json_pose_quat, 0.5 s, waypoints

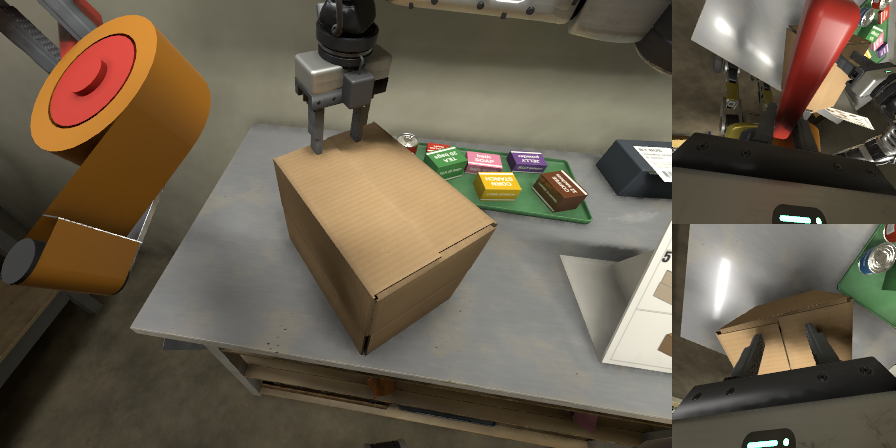R 504 -53 1028, 7 7 -100, 40 -91 -3, 58. L 406 168 1174, -13 -47 -87, 25 -87 43, 22. Base. Head -6 50. Camera 116 -8 1292, 64 -7 -77, -11 -99 0
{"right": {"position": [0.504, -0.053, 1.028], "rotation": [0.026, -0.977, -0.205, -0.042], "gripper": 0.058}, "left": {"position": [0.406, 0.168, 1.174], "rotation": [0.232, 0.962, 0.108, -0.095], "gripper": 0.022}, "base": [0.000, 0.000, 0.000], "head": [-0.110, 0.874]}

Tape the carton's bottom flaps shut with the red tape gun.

{"right": {"position": [0.504, -0.054, 1.022], "rotation": [0.026, -0.978, -0.204, -0.041]}, "left": {"position": [0.329, 0.092, 1.188], "rotation": [0.224, 0.956, -0.189, -0.034], "gripper": 0.000}, "head": [-0.107, 0.872]}
